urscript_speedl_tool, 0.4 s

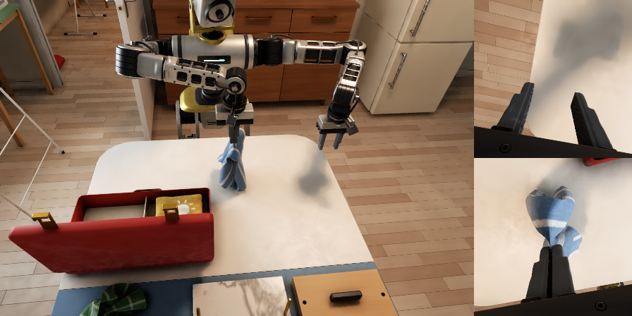R 11 652 783, 0 100 0, -99 0 -11, 2. L 349 724 847, 0 100 0, -99 0 -11, 45. Base. Camera 841, 2 68 73, 100 -3 0

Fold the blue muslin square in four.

speedl(in_tool([-0.001, 0.007, -0.009, 0.00, 0.00, 0.00]), a=5) # right
rq_move(254) # right
speedl(in_tool([0.000, 0.000, 0.000, 0.00, 0.00, 0.00]), a=5) # left
rq_move(151) # left
set_base([0.000, 0.000, 0.000])
